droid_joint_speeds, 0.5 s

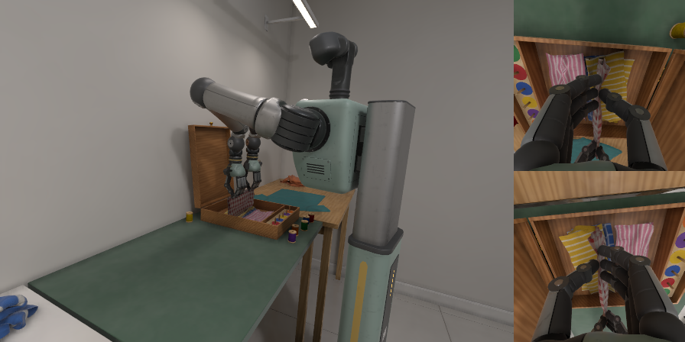R joints 113 25 -123 101 -63 16 -30, 539 -142 140, 0 1 -100, -98 -22 -1, 0, tips 0 -9 144, 23 7 146, 0 8 145, -23 7 146. L joints 110 11 -115 99 -66 16 10, 498 19 139, -1 0 -100, 97 22 -1, 0, tips 0 8 144, 23 -6 146, 0 -9 146, -23 -7 146. Torso joints 731. Base. Camera -283 826 437, 62 -77 -16, -77 -64 5

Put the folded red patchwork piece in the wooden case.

[-0.05, 0.07, -0.06, 0.21, 0.09, -0.16, 0.13, 1.00, 0.000, 0.000, 0.000, 0.000, 0.000, 0.000, 0.000, 0.000, 0.000, 0.000, 0.000, 0.000, -0.08, -0.02, -0.03, 0.14, 0.07, -0.14, 0.16, 1.00, 0.000, 0.000, 0.000, 0.000, 0.000, 0.000, 0.000, 0.000, 0.000, 0.000, 0.000, 0.000, 0.001, 0.000, 0.000, 0.000]
